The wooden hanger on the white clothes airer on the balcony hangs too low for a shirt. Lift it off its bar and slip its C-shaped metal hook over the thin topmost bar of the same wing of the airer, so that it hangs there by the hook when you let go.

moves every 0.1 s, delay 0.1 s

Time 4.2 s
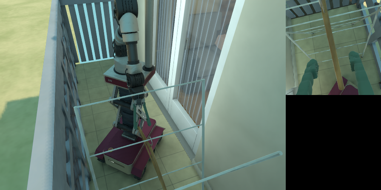C540 R499701418514591462406500466060e482563485

R503516496
R504522493500500500494
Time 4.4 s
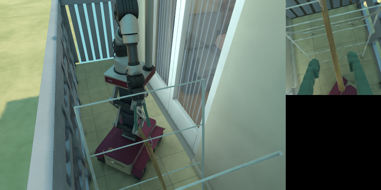C540 R499704417514591462406500466056e483565483

R505526491
R505528491500499501495
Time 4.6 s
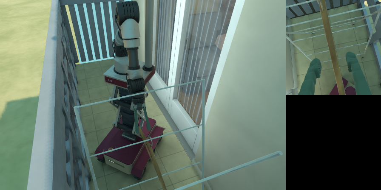C540 R500710415514591462406500466050e484569478

R504525492
R503520494
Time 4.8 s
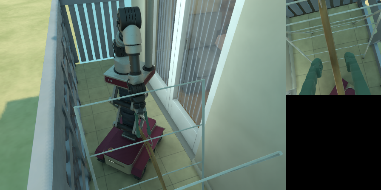C540 R501715413513592462406500466045e486574474

R502513497
R502508499
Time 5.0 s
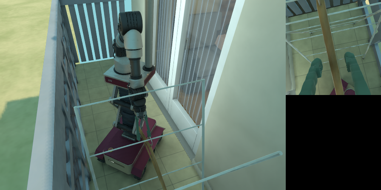C540 R501718411513592462406500466045e487576472

R502504500
R502502501
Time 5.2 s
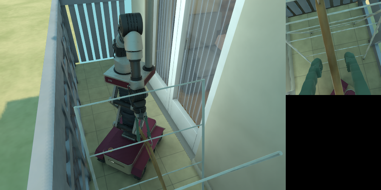C540 R501719411513592462406500466045e487577472

hold
R501501503500500500460
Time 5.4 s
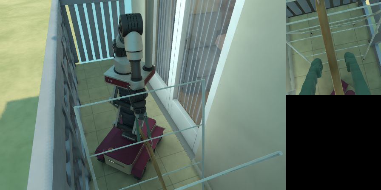C540 R502719411513592462406500466045e487577471

R501501503500500500460
R501501502500500500460
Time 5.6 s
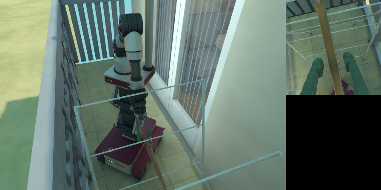C540 R501719411514592462406500466018e487577472

hold
hold
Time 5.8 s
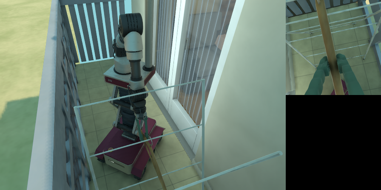C540 R501719411514592462406500466010e487577471

hold
hold
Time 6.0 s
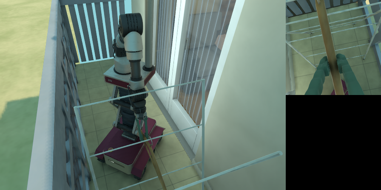C540 R501719411514592462406500466010e487577471

hold
R502499502
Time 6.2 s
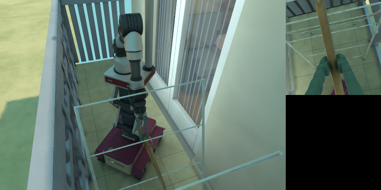C540 R501719411514592462406500466010e487577471

R502495501
R502490500
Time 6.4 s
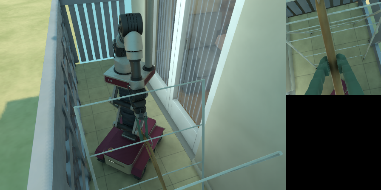C540 R502718411513592462406500466010e487576472

R502486499
R503483496499500500500
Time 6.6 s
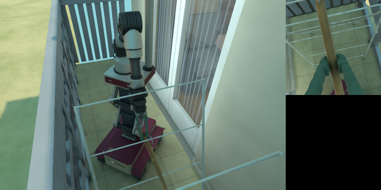C540 R502715410513592462406500466010e486574474

R504482492
R506484488
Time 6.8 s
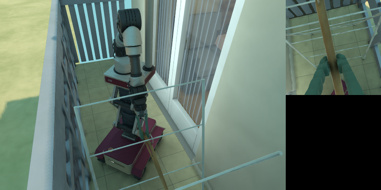C540 R502711408513592462406500466010e485572475

R507489485499500499500
R507497484
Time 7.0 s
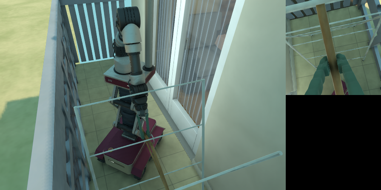C540 R504708405514591462406500466010e484572476

R506506485
R505516490
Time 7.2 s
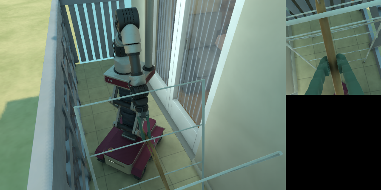C540 R505709401514591462406500466010e483574474

R504523495
R502528502
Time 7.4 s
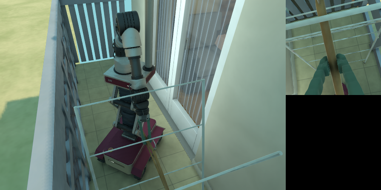C540 R506714399514591462406500466010e485578471

R499529509
R496524517500500500500
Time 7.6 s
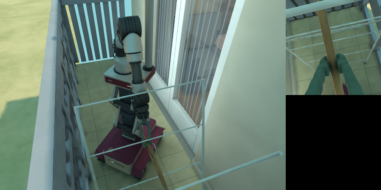C540 R505720401514591462406500466010e487581468

R494518524501500501500
R492510531503500502500
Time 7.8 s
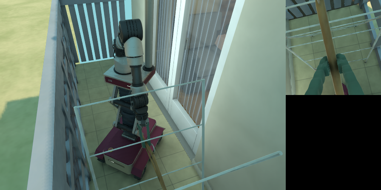C540 R504724405514591462406500466010e488583467

R490503535505500502500
R490493536506500502500
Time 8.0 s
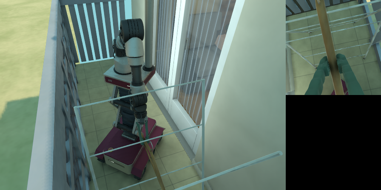C540 R501724412512593465406500466010e488581469

R489484537507500502500
R489475537507500502500
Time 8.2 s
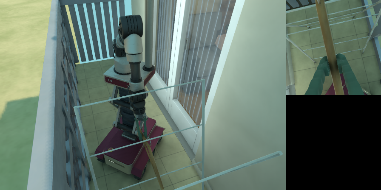C540 R498721420511595470406500466010e486576472

R490468536507500503500
R490463534507499503500
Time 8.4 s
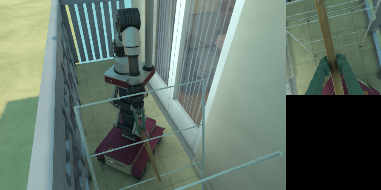C540 R495714428509596475406500466010e483569478

R491460533508499503500
R490458533508500502500
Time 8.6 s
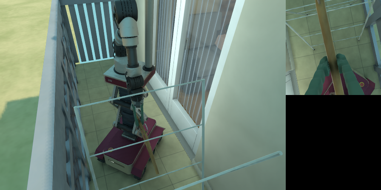C540 R493705435507598480406500466010e479561486

R490457533508500502500
R490456532507500503500
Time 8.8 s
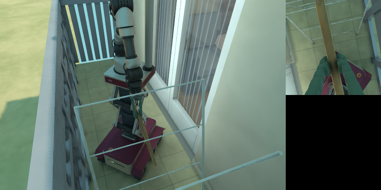C540 R490696442506599486406500466010e473555495

R491455530507500503500
R492455529507500502500
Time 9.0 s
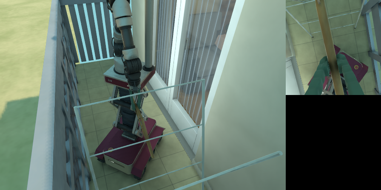C540 R488686448503599490406500466010e470549505

R493454528507500502500
R493453526506500502500
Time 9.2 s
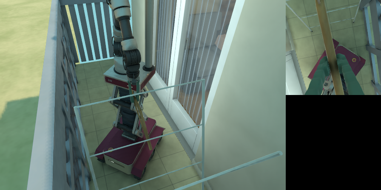C540 R486677454502600495406500466010e468545515

R494451523505500502500
R496453516
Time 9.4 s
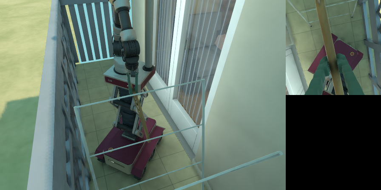C540 R484666459500600499406500465010e468542526

R499456508500500499500
R502469498495500498500
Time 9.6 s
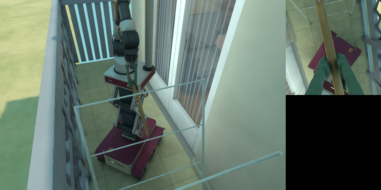C540 R484657461500600499406500465010e468541534

R505483489490500497500
R508502481488500496500
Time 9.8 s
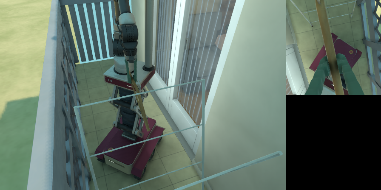C540 R484653458503600492406500465010e469540539

R510517475487500495500
R510526473487500496500
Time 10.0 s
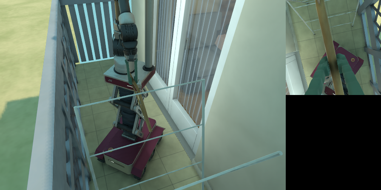C540 R486656453506598483406500465010e468540537

R510527476489501497500
R508520484492500497500
